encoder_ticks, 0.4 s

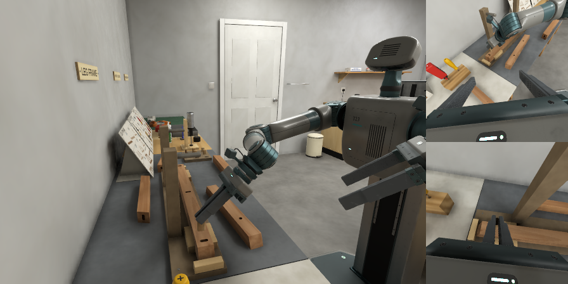R joints 79 -1 -80 72 -149 82 73, 821 108 127, 73 -1 -68, -1 -100 0, 9. L joints -8 101 19 129 -74 41 -6, 535 326 281, 56 -52 -64, -71 -70 -5, 128. Torso joints 594. Base. Camera 935 692 514, -25 -93 -26, -97 26 -1
2949,2034,1141,2866,356,2976,2877,9,1955,3193,2261,3515,1207,2517,1978,128,594,0,0,2048

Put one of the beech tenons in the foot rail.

2964,2001,1093,2826,375,2947,2912,0,1955,3194,2262,3515,1207,2516,1979,128,594,0,0,2048
